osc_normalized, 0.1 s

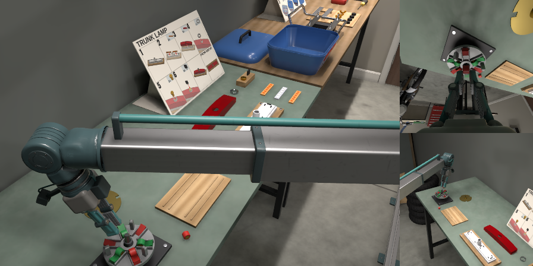R 906 216 121, -35 -7 -93, 22 -98 -1, 13. Base. Camera 607 626 721, 20 -78 -60, -97 -25 0

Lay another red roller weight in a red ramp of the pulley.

[-0.008, 0.000, -0.036, 0.000, 0.000, 0.000, 0.87, 0.000, 0.000, 0.000]
